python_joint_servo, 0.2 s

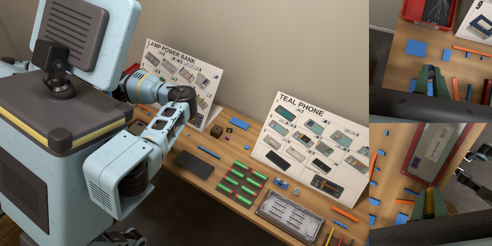R joints 104 -6 -99 90 83 -81 146, 362 119 92, -1 1 -100, -75 -66 0, 13. L joints 58 69 -55 130 46 -75 59, 434 318 86, 43 0 -90, 0 -100 0, 10. Torso joints 455. Base. Camera -218 -632 1075, 54 40 -75, 59 -81 -1
right.servo_j([1.810, -0.105, -1.734, 1.575, 1.454, -1.411, 2.545])
right.gripper.move(0.013)
left.servo_j([1.015, 1.208, -0.965, 2.266, 0.799, -1.306, 1.024])
left.gripper.move(0.010)
torso.move(0.455)
base.move(0.000, 0.000, 0.000)

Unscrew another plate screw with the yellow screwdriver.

right.servo_j([1.825, -0.107, -1.752, 1.575, 1.469, -1.393, 2.365])
right.gripper.move(0.000)
left.servo_j([1.018, 1.210, -0.962, 2.268, 0.802, -1.307, 1.023])
left.gripper.move(0.000)
torso.move(0.454)
